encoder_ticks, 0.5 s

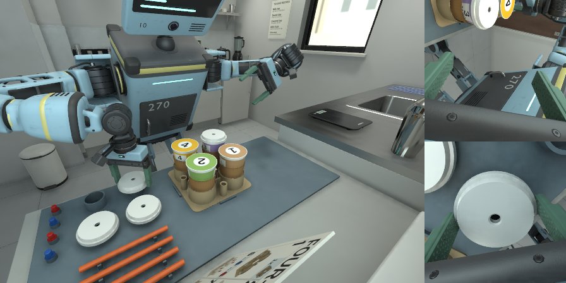R joints 124 63 -106 136 -97 80 -63, 362 -253 51, 0 0 -100, -68 -73 0, 93. L joints 117 75 -73 119 -35 71 -157, 381 206 276, -16 -83 -54, -23 -50 84, 97. Torso joints 376. Base. Camera 883 -322 446, -71 51 -48, 58 82 1
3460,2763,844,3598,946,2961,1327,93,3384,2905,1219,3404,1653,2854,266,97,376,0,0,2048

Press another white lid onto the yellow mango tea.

3584,2683,939,3576,1140,3047,1374,82,3384,2905,1220,3403,1654,2855,266,97,375,0,0,2048
